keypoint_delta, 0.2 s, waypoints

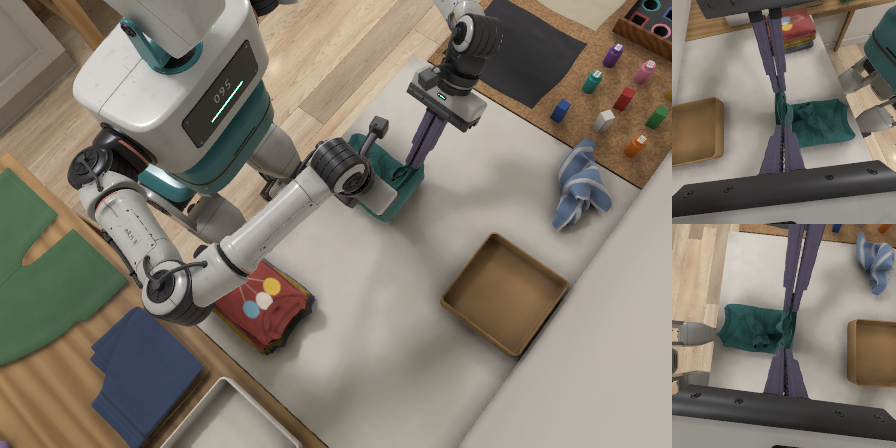R -9 927 401, 22 95 22, 72 0 -70, 3. L 61 926 472, -36 85 -38, -72 0 69, 4. Base. Camera 1065, -9 93 35, 100 10 0

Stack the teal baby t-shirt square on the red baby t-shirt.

R461501540501500498494500504 L461500541502499497496500504 B500500500
